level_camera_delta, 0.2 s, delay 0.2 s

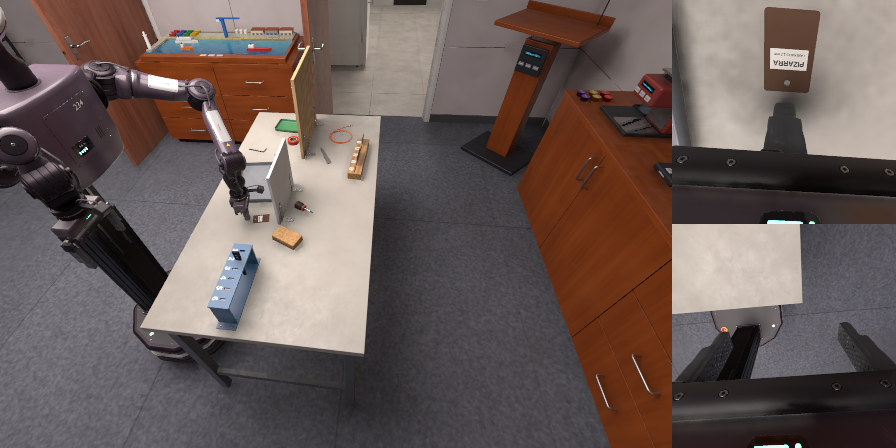R -602 616 499, 0 100 0, -13 0 -99, 110. L -413 989 934, 0 100 0, 8 0 -100, 0. Base. Camera 1006, -3 75 67, 100 4 0

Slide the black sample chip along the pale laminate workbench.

R500500500500500500500 L515497502500499500540 B500500500
